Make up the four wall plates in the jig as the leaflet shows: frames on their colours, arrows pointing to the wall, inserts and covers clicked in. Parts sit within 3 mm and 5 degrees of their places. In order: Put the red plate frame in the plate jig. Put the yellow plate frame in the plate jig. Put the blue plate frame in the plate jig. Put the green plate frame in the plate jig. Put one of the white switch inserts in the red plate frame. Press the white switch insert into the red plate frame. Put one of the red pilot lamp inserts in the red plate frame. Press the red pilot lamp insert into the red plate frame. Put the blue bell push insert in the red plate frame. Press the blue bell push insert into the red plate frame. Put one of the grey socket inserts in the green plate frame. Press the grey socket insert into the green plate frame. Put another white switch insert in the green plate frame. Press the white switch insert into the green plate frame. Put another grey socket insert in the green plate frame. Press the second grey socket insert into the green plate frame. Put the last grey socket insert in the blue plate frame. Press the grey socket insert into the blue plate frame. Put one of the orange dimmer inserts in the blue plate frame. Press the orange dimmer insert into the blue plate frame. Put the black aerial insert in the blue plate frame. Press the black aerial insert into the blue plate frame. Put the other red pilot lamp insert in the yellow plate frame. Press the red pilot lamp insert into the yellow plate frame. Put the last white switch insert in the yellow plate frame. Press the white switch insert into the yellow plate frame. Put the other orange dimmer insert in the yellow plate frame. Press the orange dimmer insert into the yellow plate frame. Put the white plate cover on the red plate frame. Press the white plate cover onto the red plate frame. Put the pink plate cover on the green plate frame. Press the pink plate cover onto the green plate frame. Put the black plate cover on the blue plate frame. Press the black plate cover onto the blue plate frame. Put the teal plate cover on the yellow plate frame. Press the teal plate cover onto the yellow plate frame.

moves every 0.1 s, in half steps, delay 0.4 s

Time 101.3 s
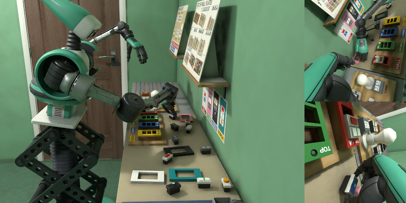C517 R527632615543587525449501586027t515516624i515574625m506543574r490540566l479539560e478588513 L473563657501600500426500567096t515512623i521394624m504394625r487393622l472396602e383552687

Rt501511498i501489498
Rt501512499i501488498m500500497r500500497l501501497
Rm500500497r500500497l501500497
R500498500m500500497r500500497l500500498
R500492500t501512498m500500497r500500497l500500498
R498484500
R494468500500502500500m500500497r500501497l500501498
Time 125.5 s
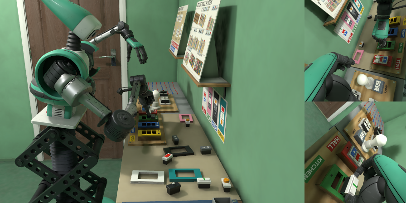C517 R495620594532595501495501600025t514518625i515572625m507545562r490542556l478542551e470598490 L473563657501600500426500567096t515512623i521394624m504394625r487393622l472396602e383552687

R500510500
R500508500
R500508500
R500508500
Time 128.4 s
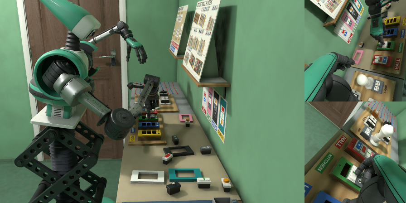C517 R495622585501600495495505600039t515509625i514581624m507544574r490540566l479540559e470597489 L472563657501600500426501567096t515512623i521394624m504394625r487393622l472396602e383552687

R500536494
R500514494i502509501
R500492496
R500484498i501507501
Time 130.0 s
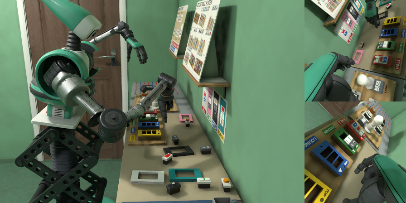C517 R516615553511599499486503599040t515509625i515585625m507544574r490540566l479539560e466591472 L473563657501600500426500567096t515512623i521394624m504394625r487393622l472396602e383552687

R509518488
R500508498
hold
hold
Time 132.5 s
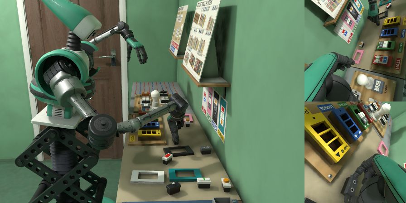C517 R526631537516599504481500598025t515517624i515571625m507544569r490540562l479539556e459594465 L473563657501600500426500567096t515512623i521394624m504394625r487393622l472396602e383552687

R479446531498502502500
R466438553498504500500
R449444578500506500500m500501498r499501499l500501499
R436456597500506500500
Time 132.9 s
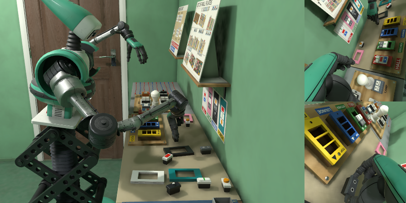C517 R526628538517599504481499598025t515517624i515571625m507544566r490540559l479539554e459593465 L473563657501600500426500567096t515512623i521394624m504394625r487393622l472396602e383552687

R429472605500508500500
R429484609502508500500r500502499l500501499
R427496609502508500500
R427500607500508500500
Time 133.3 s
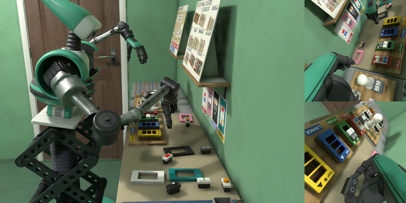C517 R517615551516599502484500599026t515517624i515571625m507545563r490541557l479540552e462591466 L473563657501600500426500567096t515512623i521394624m504394625r487393622l472396602e383552687

R432506603500508500500
R438512593502508500500
R451516574
R464518550500504500500
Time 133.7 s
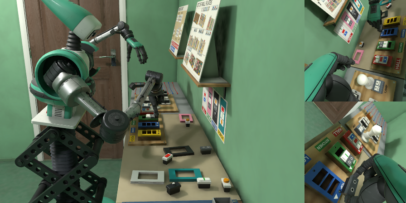C517 R502613573517599501490501600026t515517624i515571625m507545563r490543556l478541551e467594476 L473563657501600500426500567096t515512623i521394624m504394625r487393622l472396602e383552687

R481514527500502500500
R491510512
hold
hold
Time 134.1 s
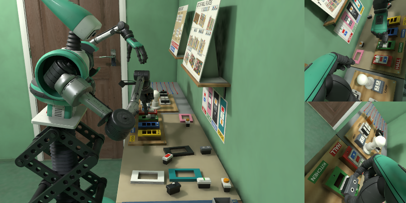C517 R491615591517599500495501600026t515517624i515571625m507545563r490543556l478541551e470597490 L473563657501600500426500567096t515512623i521394624m504394625r487393622l472396602e383552687

hold
R498502498
R498506498502500498500
R498508498
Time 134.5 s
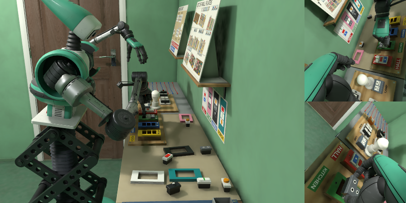C517 R489617594517598500496501600026t515517624i515571625m507545563r490543556l478541551e470599493 L473563657501600500426500567096t515512623i521394624m504394625r487393622l472396602e383552687

R498508498502502500500
R498508500
R498510500500500500500
R500510500
R500510500
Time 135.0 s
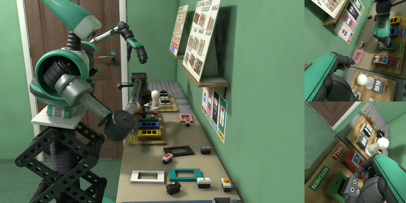C517 R489618593518598501496500600026t515517624i515571625m507545563r490543556l478541551e469599492 L473563657501600500426500567096t515512623i521394624m504394625r487393622l472396602e383552687

R500510500
R500510500
R500508500
R500508500
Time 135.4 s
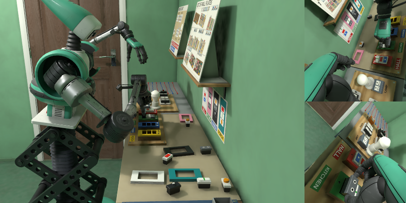C517 R489620593518598501496500600026t515517624i515571625m507545563r490543556l478541551e469600491 L473563657501600500426500567096t515512623i521394624m504394625r487393622l472396602e383552687

R500510500
R500510500
R500508500
hold
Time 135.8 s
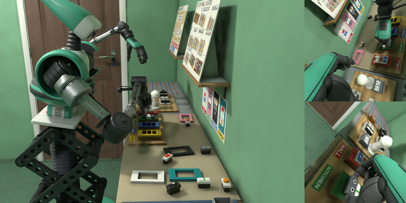C517 R489622594518598501496500600026t515517624i515571625m507545563r490543556l478541551e468601491 L473563657501600500426500567096t515512623i521394624m504394625r487393622l472396602e383552687

hold
hold
R500488500
R500478498
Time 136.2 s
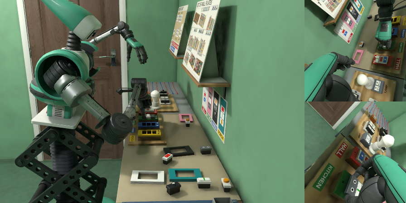C517 R489625594518598501496500600026t515517624i515571625m507545563r490543556l478541551e467602491 L473563657501600500426500567096t515512623i521394624m504394625r487393622l472396602e383552687

R498472500
R498476500
R500484500
hold
hold
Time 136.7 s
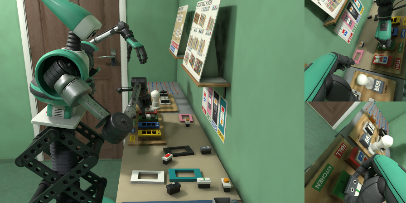C517 R489623593518598501496500600026t515517624i515571625m507545563r490543556l478541551e468601491 L473563657501600500426500567096t515512623i521394624m504394625r487393622l472396602e383552687

hold
R498502500500500496500
R498506500500498490500
R498508498500498490500
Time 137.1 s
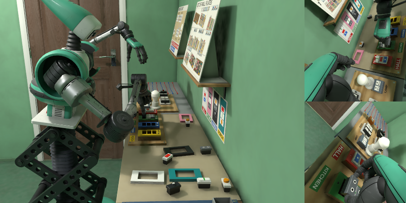C517 R489619593518598501496500600026t515517624i515571625m507545563r490543556l478541551e469600492 L473563657501600500426500567096t515512623i521394624m504394625r487393622l472396602e383552687

R500508498
R500510500500500498500
R500510500
R500510500
R500510500
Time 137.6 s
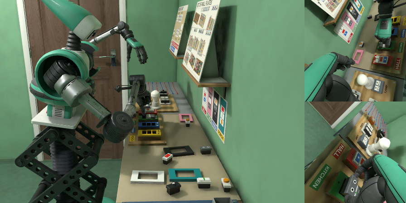C517 R489620593523597501495500600026t515517624i515571625m507545563r490543556l478541551e468600491 L473563657501600500426500567096t515512623i521394624m504394625r487393622l472396602e383552687

R500510500
R500510500
hold
R500502500
